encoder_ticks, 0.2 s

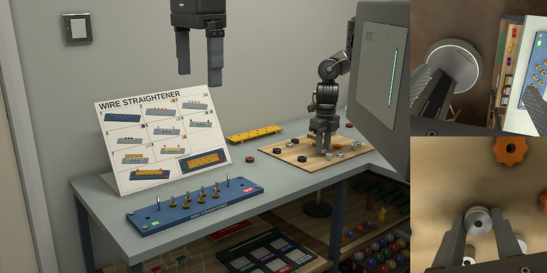R joints 89 123 -125 116 -56 -15 -50, 77 -609 31, 0 0 -100, -78 -62 0, 30. L joints 149 10 -127 106 -49 49 -145, 457 106 443, 0 0 -100, 50 -87 0, 110. Torso joints 735. Base. Camera 396 734 554, 8 -94 -33, -100 -7 -3
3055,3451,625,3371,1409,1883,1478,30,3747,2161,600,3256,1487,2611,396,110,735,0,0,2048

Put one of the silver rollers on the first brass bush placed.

3008,3468,722,3415,1356,1908,1513,21,3746,2162,600,3258,1488,2608,397,110,736,0,0,2048
